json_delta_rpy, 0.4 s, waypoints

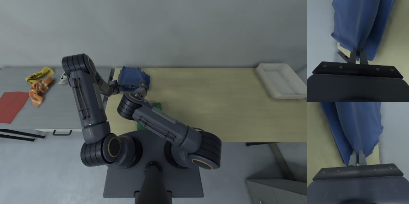R 607 104 66, 73 12 -67, 68 -12 72, 7. L 606 307 67, 73 -9 -68, -68 -10 -72, 9. Base. Head 0 62. Camera 38 2 813, 47 0 -88, 0 -100 0

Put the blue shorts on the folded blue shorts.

{"right": {"position": {"x": -9.0, "y": -1.4, "z": -4.4}, "rotation": {"roll": 0.0, "pitch": -0.7, "yaw": -0.2}, "grip": 0.04}, "left": {"position": {"x": -9.4, "y": -0.4, "z": -4.9}, "rotation": {"roll": 0.0, "pitch": -0.6, "yaw": 0.0}, "grip": 0.06}, "base": {"forward": 0.0, "left": 0.5, "turn_left": 0.0}}
